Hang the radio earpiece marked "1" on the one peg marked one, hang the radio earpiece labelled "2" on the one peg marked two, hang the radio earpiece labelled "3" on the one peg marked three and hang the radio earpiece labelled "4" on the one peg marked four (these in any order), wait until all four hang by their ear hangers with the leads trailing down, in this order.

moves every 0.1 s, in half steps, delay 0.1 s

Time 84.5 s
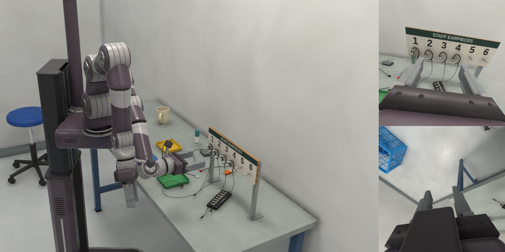C525 R458706535517595472506527596047e443583561 L517698608584507554554502416080e446651625

hold
hold
hold
hold
hold
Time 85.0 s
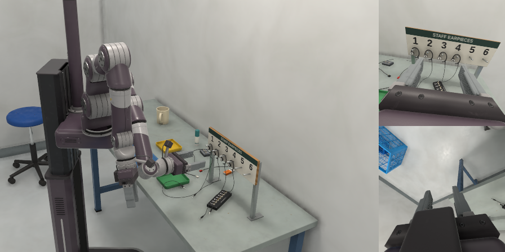C525 R458706535517595472506527596047e443583561 L517698608584507554554502416080e446651625

hold
hold
hold
hold
hold
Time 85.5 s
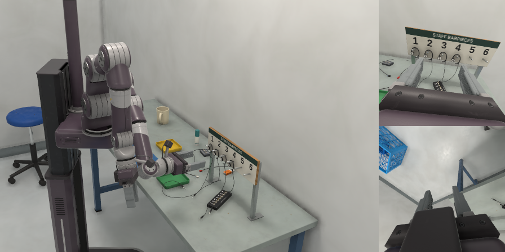C525 R458706535517595472506527596047e443583561 L517698608584507554554502416080e446651625

done
